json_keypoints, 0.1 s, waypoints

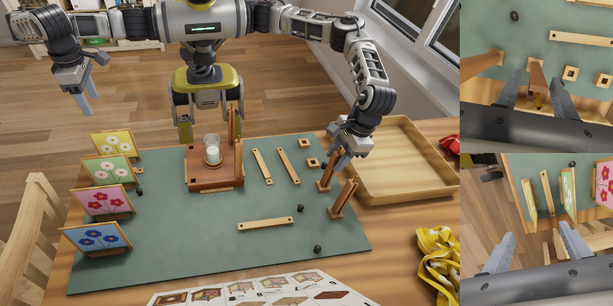R 369 -330 282, 0 0 -100, 100 -1 0, 65. L 566 316 153, 0 -18 -98, -100 1 0, 42. Base. Camera 993 -46 732, -65 10 -75, 15 99 0
{"right": {"points": [369.2, -330.2, 402.4, 326.8, -329.9, 282.4, 411.8, -330.5, 282.4]}, "left": {"points": [566.2, 336.9, 271.2, 535.3, 316.1, 153.0, 597.1, 315.6, 153.1]}, "base": [0.0, 0.0, 0.000]}

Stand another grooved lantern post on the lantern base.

{"right": {"points": [369.4, -329.6, 402.4, 326.8, -329.7, 282.4, 411.8, -330.7, 282.4]}, "left": {"points": [566.6, 336.7, 271.6, 555.1, 315.8, 153.5, 577.6, 315.7, 153.5]}, "base": [0.0, 0.0, 0.001]}
